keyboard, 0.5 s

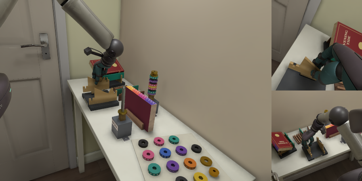R -178 326 817, -19 98 -2, -43 -6 90, 1, tips 15 38 124, 24 53 126, 7 55 125, -10 43 55, -22 42 51. Camera 414, 3 40 91, 100 -8 0

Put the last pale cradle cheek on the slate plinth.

> d1 f9 x1
